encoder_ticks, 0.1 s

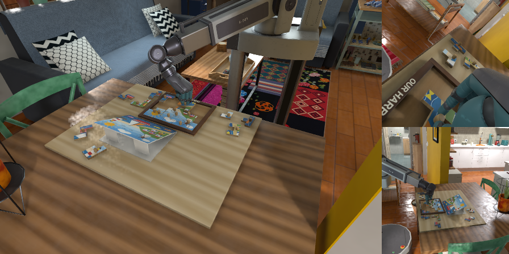R joints 41 75 104 28 -99 -131, 466 -268 55, 1 0 -100, 2 100 0, 0, tips 15 40 122, 19 62 122, 6 37 87, -9 31 78, -19 32 70. Torso joints 702. Base. Camera 1240 93 596, -72 -31 -63, -39 92 0
2519,2905,104,2366,917,552,0,15,40,122,19,62,122,6,37,87,-9,31,78,-19,32,70,702,0,0,2048

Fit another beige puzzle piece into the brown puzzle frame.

2520,2899,106,2368,926,554,0,15,46,120,19,58,121,6,36,87,-8,31,78,-18,32,71,702,0,0,2048
